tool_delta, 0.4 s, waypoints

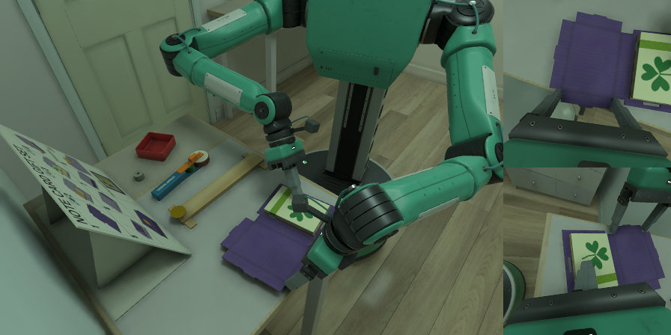R 81 563 506, 25 77 -59, -51 -41 -76, 0. L 77 576 327, -40 91 13, 55 13 83, 97. Base. Camera 598, -3 68 73, 100 5 0

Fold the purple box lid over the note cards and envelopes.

R495496509501499500501 L508505482530501514495 B500500500
